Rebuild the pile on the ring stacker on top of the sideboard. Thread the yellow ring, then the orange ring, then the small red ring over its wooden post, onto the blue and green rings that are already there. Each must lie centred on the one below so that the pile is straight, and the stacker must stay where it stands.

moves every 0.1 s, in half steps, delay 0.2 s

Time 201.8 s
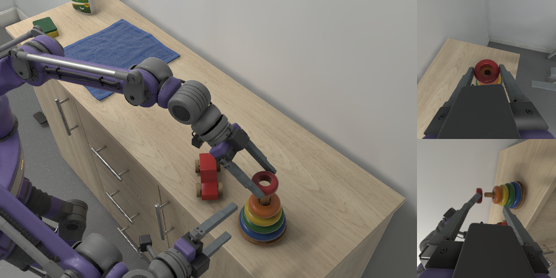C547 R507694373567519572487598486080e386640379 L528692394566567466454500411059e395659461

hold
L500502500
L499510502
L499520502
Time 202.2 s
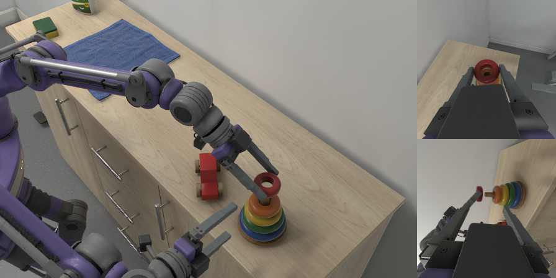C547 R507694373567519572487598486080e386640379 L529692393566567466454500411059e396660461

L499528502
L500532500
L500534500
L500536500
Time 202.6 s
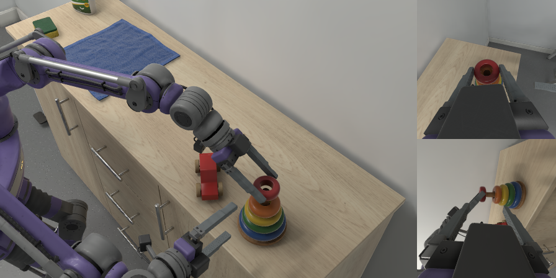C547 R507694373567519572487598486080e386640379 L529696393566567466454500411059e395659462

L500528500
L500514500
L498506499
hold
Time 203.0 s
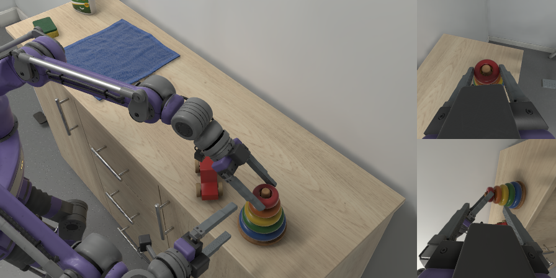C547 R507694373567519572487598486080e386640379 L529703393566567466454500411059e395658462

L500500500
hold
L500500500500500500517
hold
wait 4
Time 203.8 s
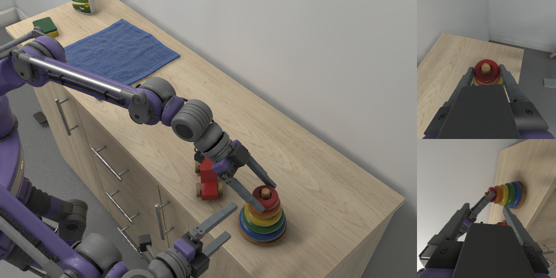C547 R507694373567519572487598486080e386640379 L529704393566567466454500411059e395658462

hold
hold
L499498502500500500504
L490486505
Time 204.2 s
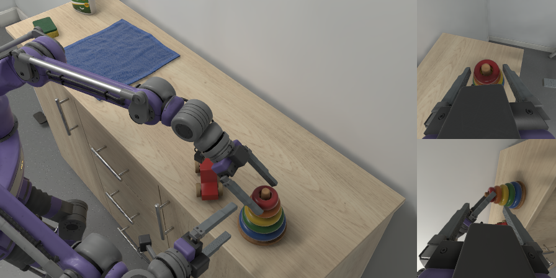C547 R507694373567519572487598486080e386640379 L529704393566567466454500411076e395658462

L478472512
L465456518
L456442522
L450436523
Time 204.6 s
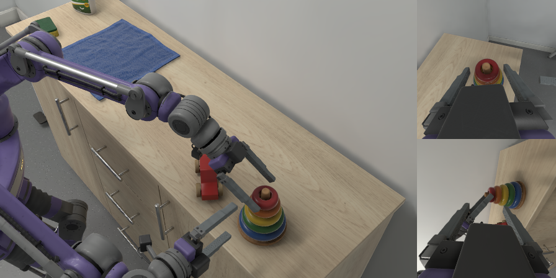C547 R507694373567519572487598486080e386640379 L526701395566567466454500411080e393654464

L449434525
L452436525
L456442522
L466456517
